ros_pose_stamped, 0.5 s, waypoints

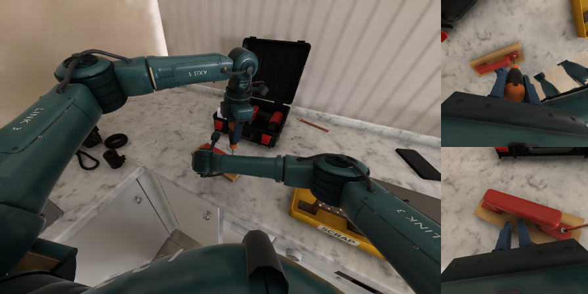R 530 137 34, 67 9 -74, 12 -99 -2, 14. L 514 53 196, -1 3 -100, -88 -47 0, 32. Base. Head 11 43. Camera 110 16 516, 72 15 -68, 20 -98 0
right_pose: {position: {x: 0.5296, y: 0.1367, z: 0.0335}, orientation: {x: -0.931, y: -0.051, z: -0.361, w: 0.028}}
right_gripper: {position: 0.0144}
left_pose: {position: {x: 0.5135, y: 0.0534, z: 0.1956}, orientation: {x: -0.857, y: 0.515, z: 0.012, w: 0.009}}
left_gripper: {position: 0.0322}
base: {forward: 0.0000, left: 0.0000, turn_left: 0.000}
head: {pan: 0.200, tilt: 0.749}

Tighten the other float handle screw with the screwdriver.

right_pose: {position: {x: 0.5291, y: 0.1364, z: 0.0277}, orientation: {x: -0.933, y: -0.050, z: -0.355, w: 0.029}}
right_gripper: {position: 0.0143}
left_pose: {position: {x: 0.5137, y: 0.0505, z: 0.1958}, orientation: {x: -0.998, y: -0.056, z: 0.017, w: -0.001}}
left_gripper: {position: 0.0000}
base: {forward: 0.0001, left: 0.0000, turn_left: 0.000}
